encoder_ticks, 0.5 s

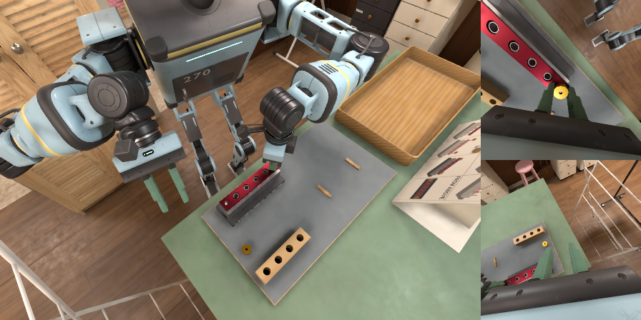R joints 121 55 -64 124 -112 96 62, 534 -250 268, 64 -1 -77, 0 -100 1, 31. L joints 118 17 -83 98 -91 97 -53, 477 21 112, -1 0 -100, -72 69 0, 25. Torso joints 361. Base. Camera 761 -201 702, -48 20 -85, 46 89 -5
3426,2673,1315,3458,770,3137,2759,31,3394,2236,1106,3158,1015,3148,1448,25,361,0,0,2048

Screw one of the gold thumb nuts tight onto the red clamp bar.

3425,2673,1314,3458,769,3136,2759,31,3398,2235,1098,3154,1018,3145,724,0,362,0,0,2048
